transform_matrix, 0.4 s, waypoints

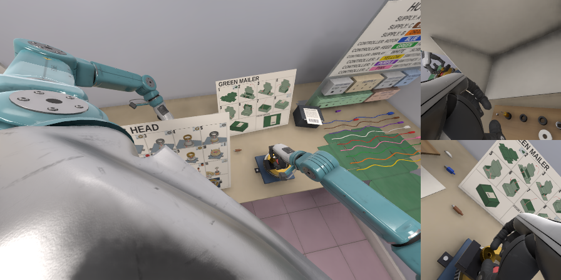R 449 -16 103, -1 0 -100, 66 75 -1, 10, tips 17 29 106, 18 64 107, 6 44 69. L 282 460 106, 0 0 -100, 4 100 0, 11, tips 17 -28 107, 18 -66 107, 6 -44 74. Base. Head 39 58. Camera 86 43 675, 41 33 -85, 63 -78 0
right matrix: -0.747 0.665 -0.005 0.449 0.665 0.747 -0.004 -0.016 0.001 -0.006 -1.000 0.103; gripper: 0.010; thumb: 0.017 0.029 0.106; index: 0.018 0.064 0.107; middle: 0.006 0.044 0.069
left matrix: -0.999 0.041 0.000 0.282 0.041 0.999 -0.004 0.460 0.000 -0.004 -1.000 0.106; gripper: 0.011; thumb: 0.017 -0.028 0.107; index: 0.018 -0.066 0.107; middle: 0.006 -0.044 0.074
base: 0.000 0.000 0.000
head: 0.681 1.017

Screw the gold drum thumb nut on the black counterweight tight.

right matrix: 0.022 1.000 0.001 0.448 1.000 -0.022 -0.002 -0.015 -0.002 0.001 -1.000 0.102; gripper: 0.000; thumb: 0.018 0.035 0.104; index: 0.019 0.057 0.104; middle: 0.006 0.044 0.066
left gripper: 0.012; index: 0.018 -0.066 0.108
